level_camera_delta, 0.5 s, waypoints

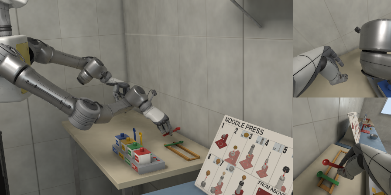R 74 524 1634, 38 90 23, 49 2 -87, 0, tips 16 37 134, 18 60 136, 7 48 69, -11 45 61. L -133 408 1785, 14 98 -15, -88 5 -48, 17, tips 15 -28 134, 17 -74 136, 7 -47 80, -11 -44 71. Base. Camera 612, -1 21 98, 100 6 0

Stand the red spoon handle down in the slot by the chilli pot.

R443431521522482469499t502514496i502486495m500501499r500501499 L566472483480489531500t500500500i500500500m500500500r500500500 B500500500
